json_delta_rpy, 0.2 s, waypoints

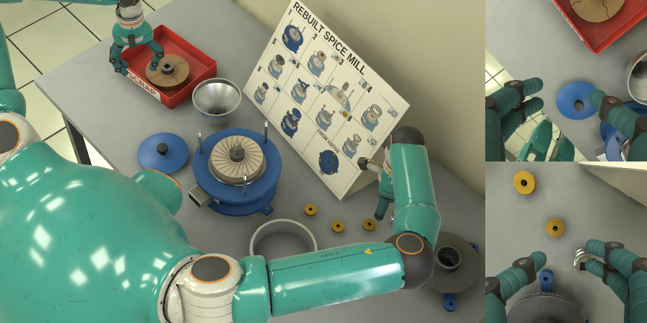R 532 -324 87, -1 0 -100, 98 20 -1, 41, tips 0 -30 145, 12 28 146, -12 28 147. L 440 318 203, 0 1 -100, 66 -76 0, 49, tips 0 34 145, 12 -32 147, -12 -32 146. Base. Camera -293 -529 1382, 46 34 -82, 60 -80 1

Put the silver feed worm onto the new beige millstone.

{"right": {"position": {"x": 24.1, "y": -24.0, "z": 2.2}, "rotation": {"roll": -0.2, "pitch": -0.2, "yaw": 0.6}, "thumb": {"thumb_x": 0.0, "thumb_y": 0.1, "thumb_z": 0.7}, "index": {"index_x": 0.0, "index_y": 0.4, "index_z": 0.1}, "middle": {"middle_x": 0.0, "middle_y": 0.4, "middle_z": 0.1}}, "left": {"position": {"x": 0.8, "y": 0.1, "z": 0.7}, "rotation": {"roll": 0.1, "pitch": 0.2, "yaw": -0.6}, "thumb": {"thumb_x": 0.0, "thumb_y": 1.1, "thumb_z": 0.1}, "index": {"index_x": 0.0, "index_y": 0.0, "index_z": -0.6}, "middle": {"middle_x": 0.0, "middle_y": -1.3, "middle_z": 0.0}}, "base": {"forward": -0.2, "left": 0.2, "turn_left": 0.0}}
